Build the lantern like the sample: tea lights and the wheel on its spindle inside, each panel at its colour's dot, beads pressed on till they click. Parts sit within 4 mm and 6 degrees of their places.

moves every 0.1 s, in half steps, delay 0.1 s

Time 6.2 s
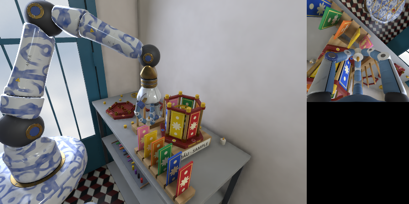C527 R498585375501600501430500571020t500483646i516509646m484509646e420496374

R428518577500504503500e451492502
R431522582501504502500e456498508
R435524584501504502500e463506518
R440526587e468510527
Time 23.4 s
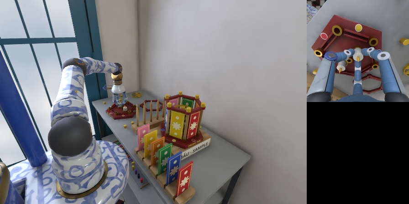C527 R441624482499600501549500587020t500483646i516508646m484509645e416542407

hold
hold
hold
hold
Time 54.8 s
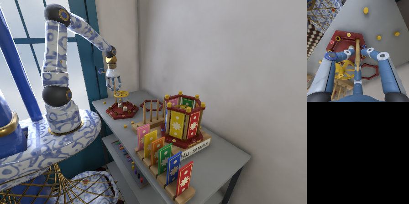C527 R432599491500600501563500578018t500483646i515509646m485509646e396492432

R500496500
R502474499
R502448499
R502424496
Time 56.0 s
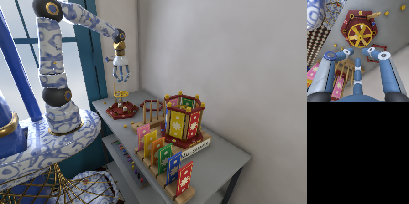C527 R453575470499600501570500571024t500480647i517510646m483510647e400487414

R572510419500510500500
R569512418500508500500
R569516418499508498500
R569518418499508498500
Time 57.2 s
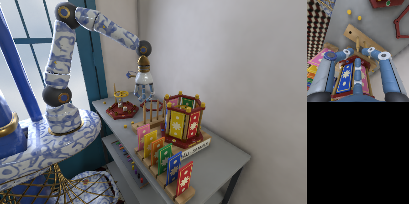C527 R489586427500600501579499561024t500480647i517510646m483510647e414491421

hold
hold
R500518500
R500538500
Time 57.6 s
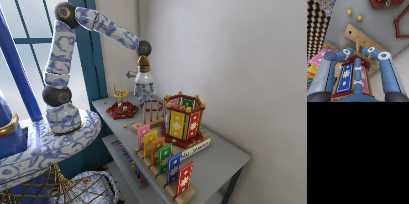C527 R489586427501600501579499561024t500480647i517510646m483510647e414491421

R500554500
R499560498
R500550500
R501534502500500500500t500503500i498499501m503498500
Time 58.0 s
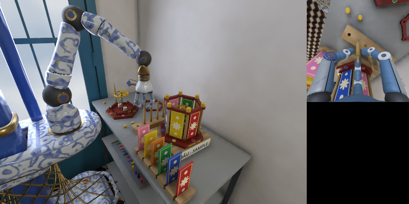C527 R489598427500600501579499561024t500480647i517510646m483510647e418494425

R500518500t500505500i497498501m505497500
R498506501t500505500i496498500m505497500
Rt500505500i495497500m505497500
R500500500t500505500i495497500m504498500
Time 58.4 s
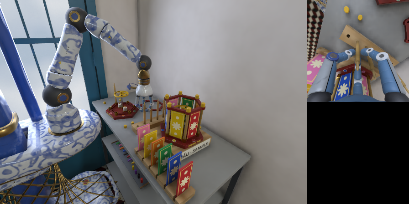C527 R489602427500600500579500561014t500485647i514508647m488507647e420495427

Rt500504500i495497500
Rt500504497i494497496m507496496
R500496500t500510494i487493491m514492491
R500482500t500513492i483490488m518489487
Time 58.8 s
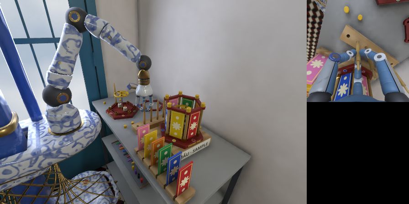C527 R489602427500600500579500561008t500488646i511506647m490505647e420495427

R500464500t500514492i482490488m519489487
R499454498
R494452502i482490488m519490487
R474460515i482489488
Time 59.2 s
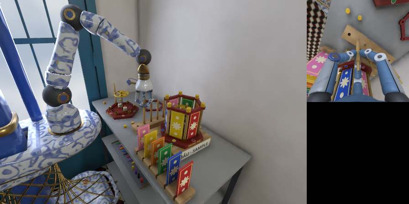C527 R489595427500600501579499561006t500489645i510506646m491505646e417493424

R450474530
R431484542498502501500
R422490549
R417494552501502502500
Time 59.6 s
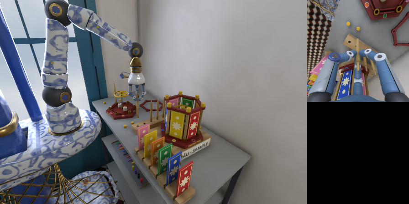C527 R477588435500600500580500560006t500489645i510506646m491505646e408489416

R417498552501504502500
R417498552
R416498555
R416500555501502502500
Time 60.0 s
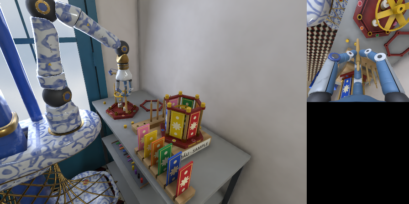C527 R458588446500600500581500559006t500489645i510506646m491505646e400486405

R418502557501504502500
R422502559
R423504560501502502500
R426506561501502502500
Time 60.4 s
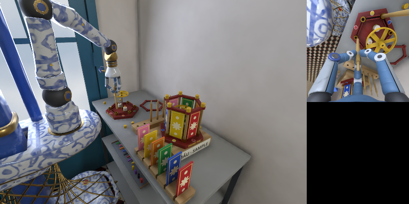C527 R440588459500600500582500557006t500489645i510506646m491505646e398486401

R433510558
R452510543501502502500
R470508527
R485504514
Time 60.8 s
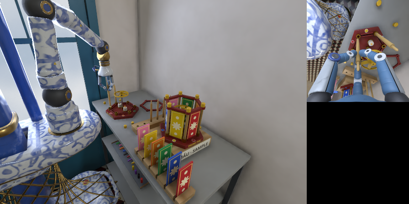C527 R428590469500600500582500557006t500489645i510506646m491505646e397486405

hold
R501500502501500502500
hold
R500502500
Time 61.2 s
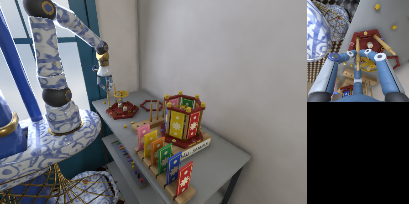C527 R426591471499600500583500556006t500489645i510506646m491505646e397486407

R502510499
R502518499
R502522499
R502520499
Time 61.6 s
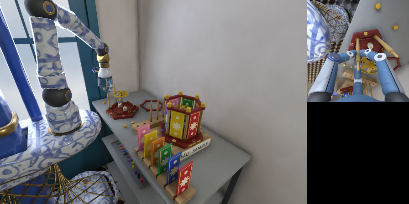C527 R426594471499600500583500556006t500489645i510506646m491505646e397486408

R500512500
hold
R500508500
hold
R500506500
R500498500
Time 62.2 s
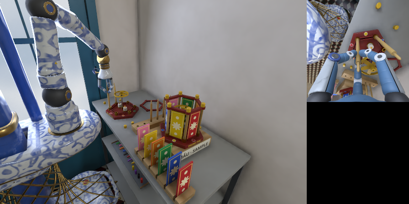C527 R426595471499600501583500556006t500489645i510506645m491505645e397486409

R500488500
R500482500
R500482500
R500490500
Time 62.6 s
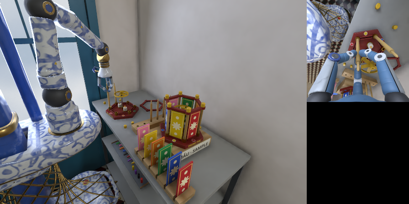C527 R426592471499600501583500556006t500489645i510506646m491505646e397486408

R500496500
hold
hold
R502510499
R503520498
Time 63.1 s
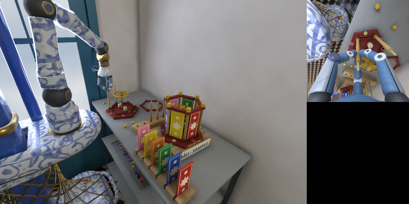C527 R426591471499600500583500556006t500489645i510506646m491505646e397486407

R502524499
R501522502
R500512500
hold
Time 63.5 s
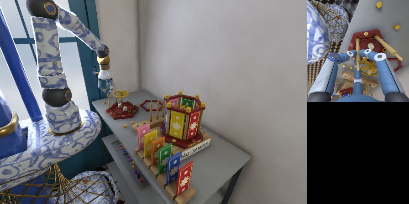C527 R426596471499600500583500556006t500489645i510506646m491505646e397487410

hold
hold
R500508500
R499516498t500510495i487491492m515493492
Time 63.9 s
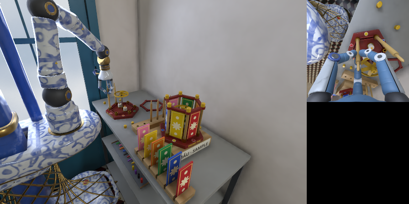C527 R426596470499600500583500556006t500489645i510506646m491505646e397487411

R499512498t500504498i495497497m505497497
R499506498t500499500i500501500m499500500
Rt500499500i501501500
Rt500498500i501501500m499501500
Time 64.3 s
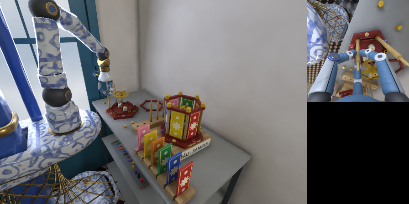C527 R426599470499600500583500556008t500488646i511506646m490505646e397487412

Ri502501499m499501499
Rt500495500i504502500m494503500
Rt500494500i505503500m494504500
hold
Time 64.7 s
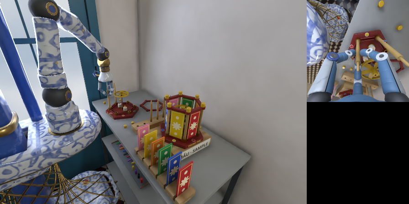C527 R426599470499600500583500556012t500486646i513507646m489506646e397487412

Rt500498501i502501501
R500496500m499501501
R500476500
R502452499
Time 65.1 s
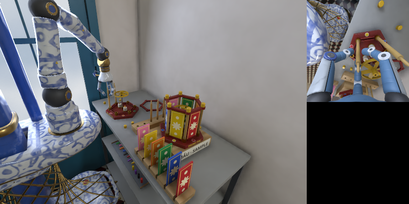C527 R426599470499600500583500556023t500480646i517510646m483510646e397487412

R502430499
R508422497
R532434486
R561454474e510500480
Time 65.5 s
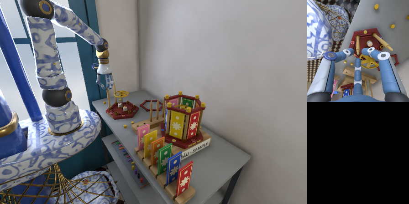C527 R427585470499600501583500556024t500480647i517510647m483510647e397486403

R580474463497502500500
R589488456499502498500
R594494452
R596498451499502498500
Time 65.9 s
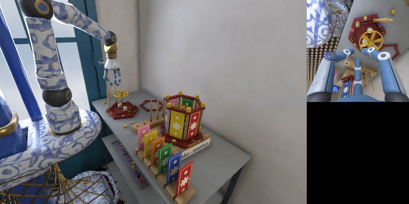C527 R440578464499600501583500556024t500480647i517510647m483510647e398486401

R596502451
R593504450
R592504449499502498500
R592506449
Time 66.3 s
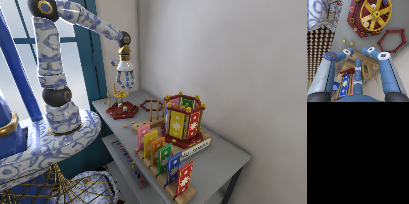C527 R464578452499600501584500555024t500480647i517510647m483510647e401487408

R593510450
R591514452
R588522454500502500500
R580528460
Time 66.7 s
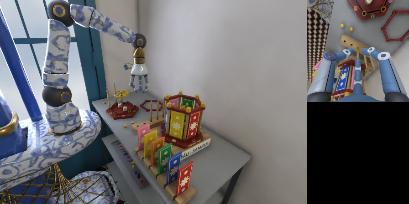C527 R484580441499600501584500554024t500480647i517510647m483510647e410490421

R558526471
R537522482
R518512491
hold
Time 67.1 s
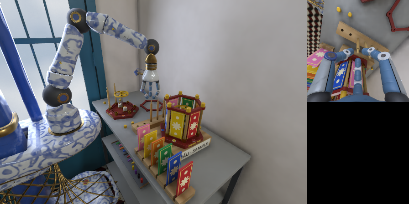C527 R498585434499600501585500553024t500480647i517510647m483510647e422496428

hold
hold
R498518501e500504510
R497538500500502497500e505508514
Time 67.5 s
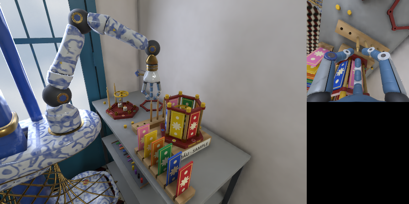C527 R499586433500600501585500553024t500480647i517510647m483510647e422496428

R500554500e512510516
R500560500500500500500
R500550500
R500534500t500503500i497498500m503498500
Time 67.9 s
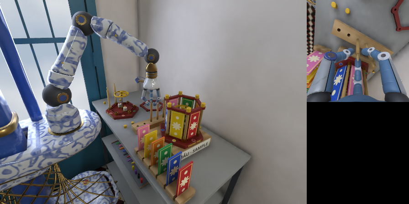C527 R498597433500600500585499553024t500480647i517510647m483510647e425499432

R500518500t500506500i495497500m505497500
Ri495497500
Rt500506500i495497500m505497500
R498500501t500502499i498499499m502499499
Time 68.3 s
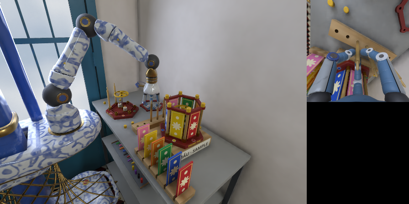C527 R498602433500600500585499553016t500485647i514508647m486508647e427500433

Rt500506497i493496496m508495496
Rt500511494i486492491m514492491
R500496500t500516492i480489487m520488487
R499480498
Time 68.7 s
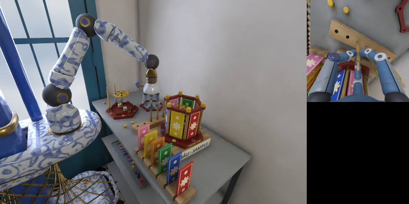C527 R498602434500600500585499553007t500489646i510506646m490506646e427500433

R499464498t500514492
R500454500
R498452504
R482462523
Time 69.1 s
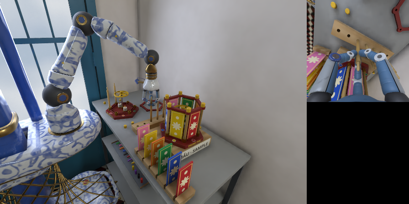C527 R498595433501600501585499553006t500490646i510505645m490506646e424498431

R465476546500498500500
R452486566
R445492576500498500500
R442494583e463494510
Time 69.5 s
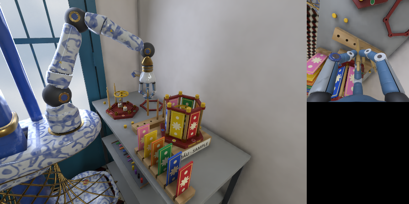C527 R493589441501600501585499553006t500490646i510505645m490506646e417495430

R442496583500498503500e466498515
R442498583e472500513
R444500582501496502500e474500512
R444500582e476502515
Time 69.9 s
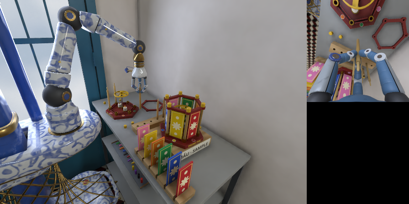C527 R478588461500600500584500555006t500490646i510505645m490506646e409494432

R442500583e477504520
R442502583500498500500
R444502582
R443506578501498502500
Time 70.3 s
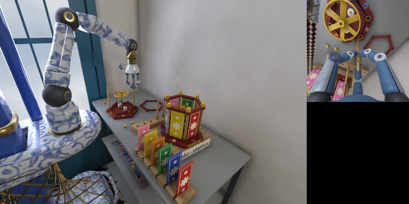C527 R466588480500600500583500556006t500490646i510505645m490506646e404495436

R447508570
R460508550
R473508530
R486504515
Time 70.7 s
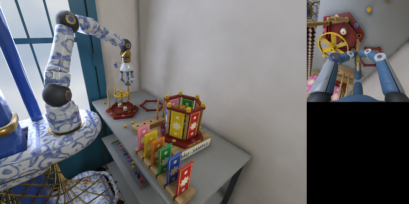C527 R454590494500600500582500557006t500490646i510505645m490506646e400497442

hold
hold
R502500499
hold
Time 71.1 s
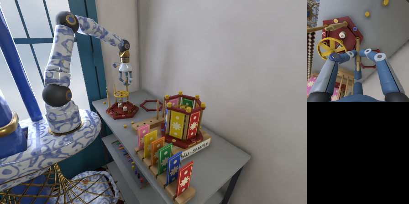C527 R453591496499600500582500557006t500490646i510505645m490506646e400497443

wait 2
R502500499
hold
Ri481491488
hold
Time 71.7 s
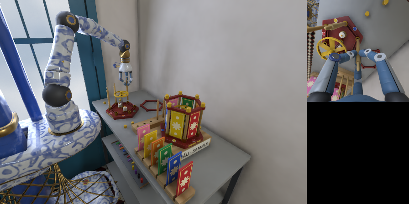C527 R453591496499600500582500557006t500490646i510505645m490506646e400497443

hold
R500510497
R502522496
R500526497
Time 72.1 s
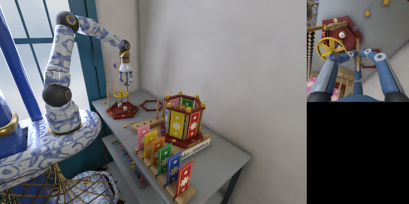C527 R453591496499600500582500557006t500490645i510506645m490506646e400498443

R500524500
R500514500
hold
hold
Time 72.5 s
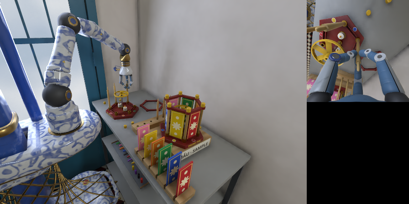C527 R453597496499600500582500557006t500490645i510506645m490506646e401499445

hold
R499508498
R497514500t500510495i486493492m515492491
R498512501t500504498i495498497m505497497
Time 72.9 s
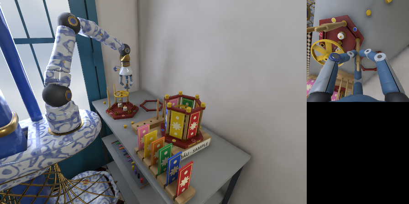C527 R453597496499600500582500557006t500490645i510506645m490506646e401499445

R500506500t500499500i501500500m499500500
Rt500499500i501500500m499500500
Rt500498500i501501500m499501500
Rt500498500i501501500m498501500
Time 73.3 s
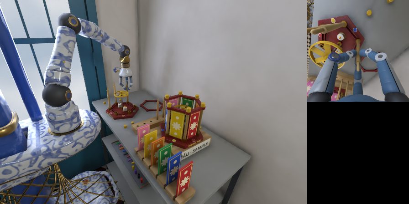C527 R453599496499600500582500557010t500488646i512506646m488507646e401499445

Rt500494500i505503500m495503500
Rt500494500
Rt500495500
hold
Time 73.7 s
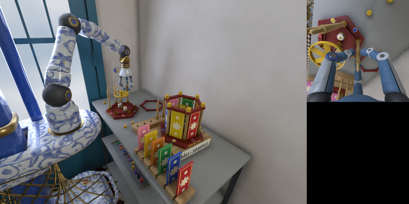C527 R453599496499600500582500557019t500483646i515509646m484509646e401499445

R500496500
R500476500
R500454500e490490487
R502430499e489486478
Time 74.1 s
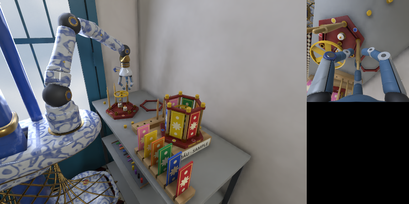C527 R453597496499600500582500557023t500481646i517510646m483510646e401498444

R506416495
R526426478500498500500
R548446461500496500500
R566470448498496501500
